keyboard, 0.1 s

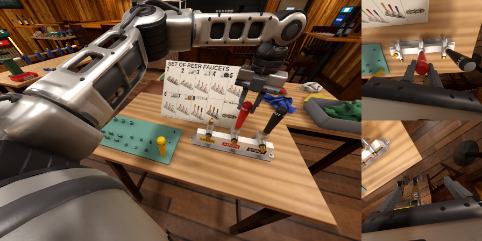R 423 144 35, 0 100 0, 82 0 -57, 110. L 219 236 327, 0 100 0, 83 0 -56, 29. Base. Head 34 42. Camera 455, 0 67 74, 100 0 0

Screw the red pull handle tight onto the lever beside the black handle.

L> e12 x29
